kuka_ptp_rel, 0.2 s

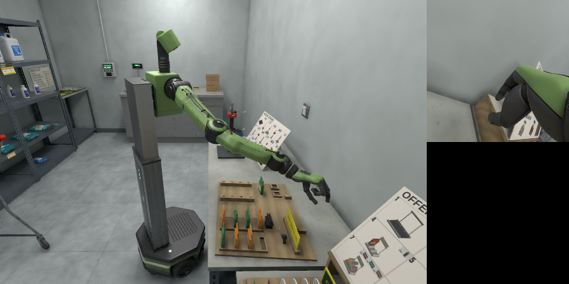R joints 0 68 40 -20 69, 337 -882 1032, 7 -56 -82, 48 -71 52, 16, tips 15 25 124, 15 68 126, 7 44 74, -10 40 66. Torso joints 810. Base. Camera -367 -1232 1579, 47 78 -42, 86 -51 1

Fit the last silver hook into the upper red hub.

PTP_REL {A1 -7.89, A2 1.86, A3 -2.50, A4 10.50, A5 2.26}
